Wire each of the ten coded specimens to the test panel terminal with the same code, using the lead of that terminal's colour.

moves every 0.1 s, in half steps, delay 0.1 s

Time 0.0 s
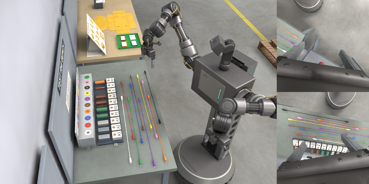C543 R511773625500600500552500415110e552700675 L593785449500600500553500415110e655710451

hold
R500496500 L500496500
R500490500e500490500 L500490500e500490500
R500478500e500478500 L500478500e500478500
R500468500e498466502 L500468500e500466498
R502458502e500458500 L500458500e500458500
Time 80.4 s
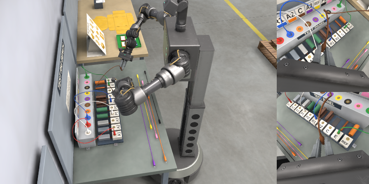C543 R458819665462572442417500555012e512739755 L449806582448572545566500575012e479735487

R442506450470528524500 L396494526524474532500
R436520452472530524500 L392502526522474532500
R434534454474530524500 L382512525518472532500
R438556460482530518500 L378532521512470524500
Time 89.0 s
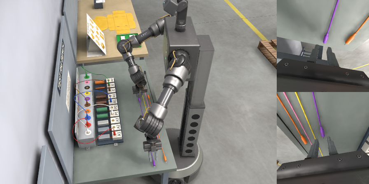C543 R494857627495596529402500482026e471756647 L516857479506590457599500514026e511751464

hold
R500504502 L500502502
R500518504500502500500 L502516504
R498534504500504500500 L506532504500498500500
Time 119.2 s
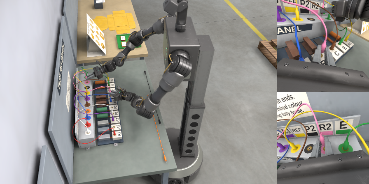C543 R388834657411529466464500593012e490777712 L436849631423530557559500581012e506801537

R498520500 L500516498
R500516500 L502516498
R500516500 L500518500
R500520498 L500520500
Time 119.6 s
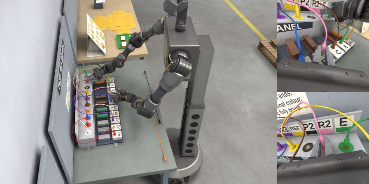C543 R387837657411529466464500593012e490779709 L436852631423530557559500581012e506802539

R498532498502500496500 L500530502498500496500
R498542498502500492500 L498542502496500492500
R498542498502500490500 L498542502494500492500
R496542498 L498542502492502490500
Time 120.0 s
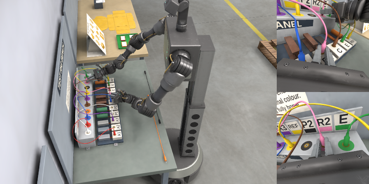C543 R387840657410529466465500594012e490781705 L436855631423529556559500581012e508802542

R498540498 L498540502
hold
R498530498502498492500 L498530502494502492500
R498518498502498494500 L498518502496502494500
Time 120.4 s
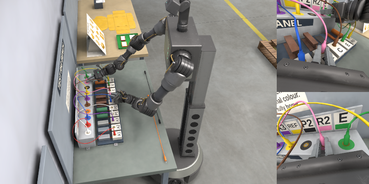C543 R387840657410528467465500594012e490782704 L436855631422528556559500581012e508803543

R498510498502498496500 L500510502498502496500
R500504498500498498500 L500504500
R500500498 L500500500498502498500
hold
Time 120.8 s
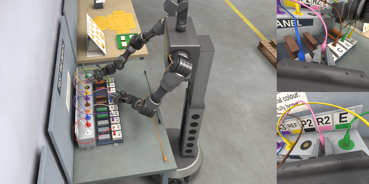C543 R387840657410528466465500594012e491781706 L436855631423529556559500581012e508803541

R500498498
L500498500
hold
hold
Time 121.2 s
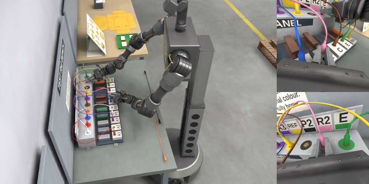C543 R387840657410529466465500594012e491781707 L436855631423529557559500581012e507803541

R500498498500500502514 L500498500500500500514
hold
hold
hold
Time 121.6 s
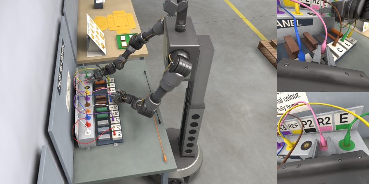C543 R387840657410529466465500594026e491781706 L436855631423530557559500581019e507803541

R504500502 L504500498
R520488508 L520488486500500498500
R540470516502498498500 L538472470498502496500
R562450518504494490500 L556450450490508488500e484478396
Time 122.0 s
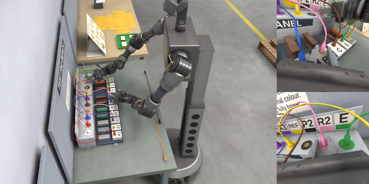C543 R388840657410529466465500594026e491781708 L437854630423530557559500580026e508803538

R580436514508486480500e514420612 L570436436484514482500e473458372
R596440508512480472500 L574436420480520476500
R606450504516476468500 L576448410476522472500
R610468500518474466500 L570462406474524472500
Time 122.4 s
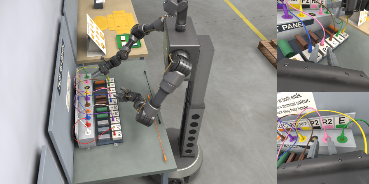C543 R403828660417541461458500591026e495767729 L451843618432544559566500575026e504796515

R606478498520474466500 L566474406474524474500
R604488496522472466500 L560482404472524474500
R602494494524472468500 L556488402470524476500
R598500494524472468500e482444508 L552494402468524476500e462402444
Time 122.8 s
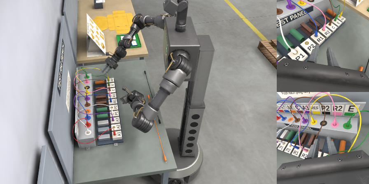C543 R425823660436563456442500582026e498752741 L464836599452565558577500564026e499779492

R594504494526474470500e474448496 L548500406468522476500e460408462
R584506494526476472500 L540500414470520480500e466420476
R578508494524478476500 L534502418470518482500
R562508498520482480500 L528504434476516486500
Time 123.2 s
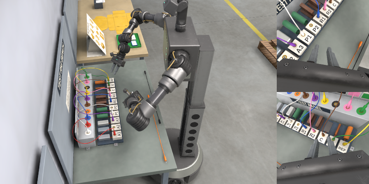C543 R444823658459581459429499570026e494742742 L474835580471582549586500551026e493761483

R548508498516486486500 L520504450480512488500
R526504498510492492500 L512504470
hold
hold
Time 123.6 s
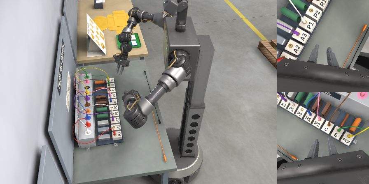C543 R454824658471589464422500563026e490739739 L479835569481590539590500544026e490754481

hold
R502500500
hold
B499500505
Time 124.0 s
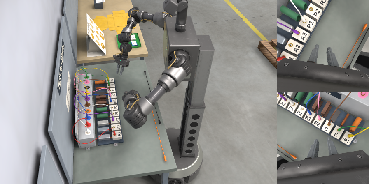C543 R455824658471589465422500563026e490739738 L479836569481590539590500544026e490754481

B495500518
R500500498 B489500538
L504498496 B484499553
L506498494500500500500 B481499562
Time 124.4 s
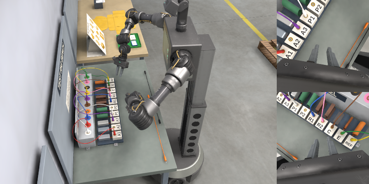C543 R454825650474589463418500557026e486739734 L484836563479590537587500550026e498754477

R504496494 B482499559
B485499549
R497502504 B491500532
R494504507
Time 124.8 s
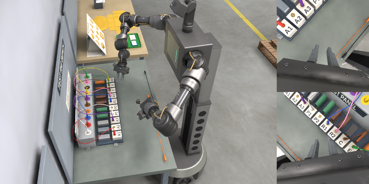C543 R457824630480589459410499543026e472739718 L500836549473590534578500563026e528754467

R494504507 L493500504
hold
hold
hold
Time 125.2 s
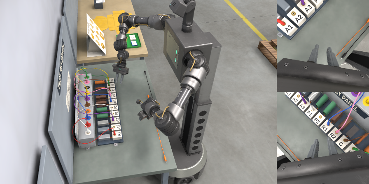C543 R455825630481589459410500543026e471739717 L500836550473590533577500563026e531754467

R529502501509492496500 L520500474491506494500
R554510507521484490500 L536502451482514488500
R574516509530478486500 L547506431474520481500
R586518510536476488500 L554508418470522479500
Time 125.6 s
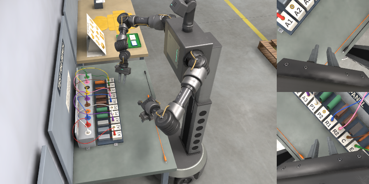C543 R463826631487593466407500536026e469739713 L505836543480594527581500558026e531751466

R594520512540474489500 L558510409466522480500
R596524512542474489500e456498374 L561512406466524480500e485472501
R594530512541474491500e464506356 L560514403463524481500
R594534510543474494500e471510335 L558516403463524483500
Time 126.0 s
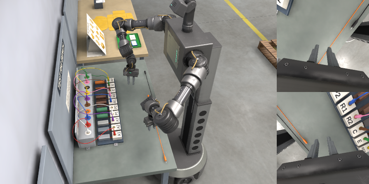C543 R481830633498600491402500519026e461738694 L516838525496600507590500545026e529745465

R598540511542472496500e487514312 L559520397460524485500
R597546508542472498500e509522297 L560526393462524487500
R595556508541474499500e536536295 L559534391462522487500
R591568507541476501500e561560311 L558542392463522489500
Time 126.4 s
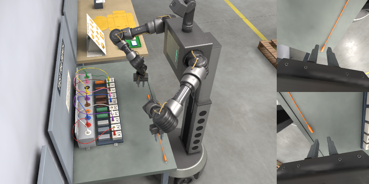C543 R500839635500598519400500500026e458741658 L528843504505598481596500529026e528744465

R569572504534480502500e569574362 L543550412467520492500
R545570502526486502500e563574416 L529556437475516494500
R522556503516492502500 L514552468482510496500
R510542502510496500500 L505542487488506499500
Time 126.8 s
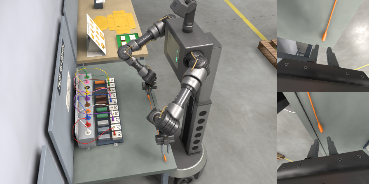C543 R513853635495591540401500487026e471754629 L536853488507592461599500517026e530751466

R502522500 L500524498494504501500
R500508500502500500500
hold
hold
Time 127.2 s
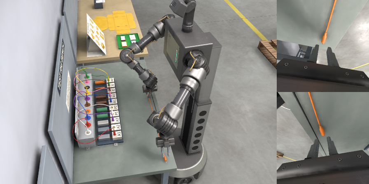C543 R514857636494590544401500486026e474759626 L537858487506590457599500515026e529756469

R500500500
hold
L500500502
L500500502
R500500500 L500498502
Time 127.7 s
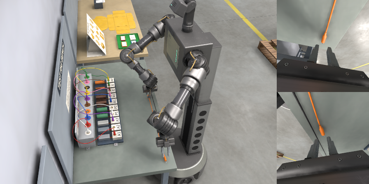C543 R514857636494590543401500486026e475760626 L537858487506590457599500515026e529756469

hold
hold
hold
R500516502500498500500 L500516502
R500532502500496500500 L498534501
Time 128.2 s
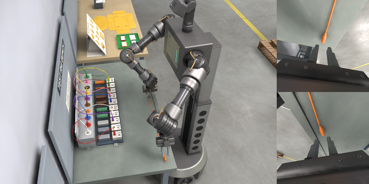C543 R514857636494590543401500486026e475760626 L536857487506590457599500515026e529756469

R499540504500494500500 L498542501498498500500
R498538501 L500538502
R498530501500496500500 L500530502
R500522502500498500474 L500522502500500500474
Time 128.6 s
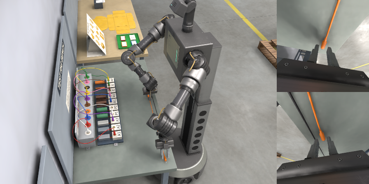C543 R513864636493590543401500483026e477764627 L536865487507590456599500516026e529761472

R500512500
hold
L500500500
hold
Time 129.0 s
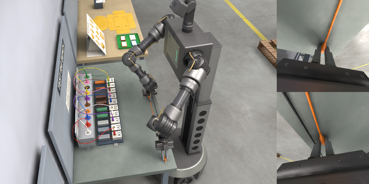C543 R513868636492590543402500482013e478766627 L536868488507590456599500516012e530763473

hold
R500494500 L500496502
R500470492496500499500 L500476508502500500500
R498440483492502498500 L496450516506496499500
R488408473482510498500 L491422529518490502500
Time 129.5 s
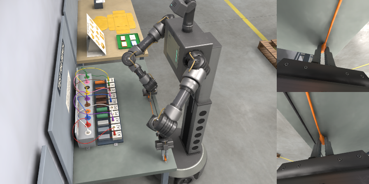C543 R513865636492590543402500482012e477765627 L536866488507590457599500515012e529762472

R477390466472518496500 L483408537529482507500
R465386459464522496500 L477406546537478509500
R455394456460524497500e435386585 L470414550541478510500
R445406454457526498500 L463422553540478512500
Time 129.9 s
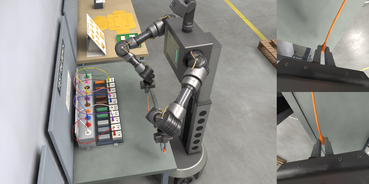C543 R509845629498596527400500492012e465747634 L533849495507596474597500526012e534748463

R439418455457526500500 L457432553540478515500
R434428456458526503500 L452440554539478517500e557456466
R430436457458524504500 L451448552539478517500
R426442456457526506500 L446454553539478519500
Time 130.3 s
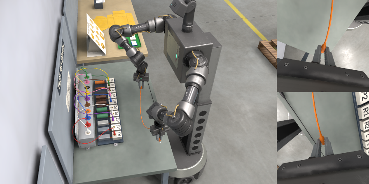C543 R497827620500600497401500510012e456729656 L525835506499600502591501541012e546737454

R424448457459526509500 L444460553538476521500
R422454457460526511500 L441464552536476523500
R420458456460526513500 L439468551536476523500
R418462456460526513500e515520584 L437472551533478524500
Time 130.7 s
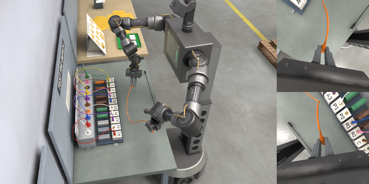C543 R482816611491595470404500528012e456725678 L513826516483595526583500555012e555734450

R417466458461524516500e518528570 L433478548533476526500
R412470457463526518500e518542562 L429482549530476528500
R410474456463526518500e521552552 L427484549530476530500
R404478455462528520500e521560540 L423488550530474532500
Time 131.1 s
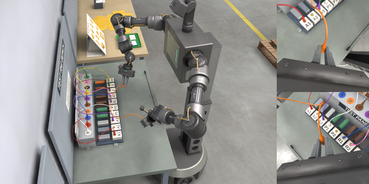C543 R464809602474582449411500545012e459730693 L500821527462583541574500568012e560738450

R399482456464528522500 L419494547528474531500
R394486454467530525500 L415500546526472531500
R390492453469530526500 L409506546523472532500e468582538
R382502450471530526500 L403518547519470531500e457596553
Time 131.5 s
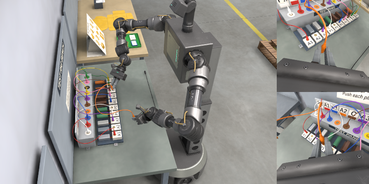C543 R444805593452563439421500562012e463742698 L483818536438563547561500580012e557749453

R377512448476530523500 L399530544516470528500e451604569
R373528447486528517500 L398548540510470519500
R380546449494526507500 L404562531504470509500
R398572455498522501500 L420580524500472502500
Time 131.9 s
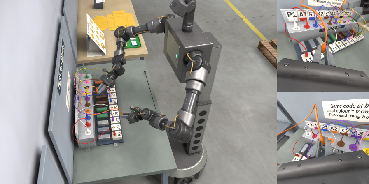C543 R419807584432545442436500577012e464755688 L463823545420545539544500590012e548768466

R420592463500518500500 L440592519498476500500
R455596475500510500500 L462590512498482500500
R481588483 L480580508500488500500
R498572489 L493562504
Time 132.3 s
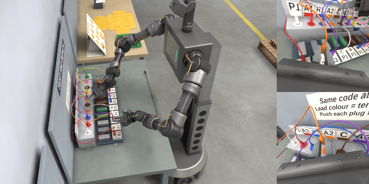C543 R401823577425544451446500584012e467765669 L449840549414544526529500596012e540782481

R504550491 L500544502
R505528495 L502524500
hold
R502502499
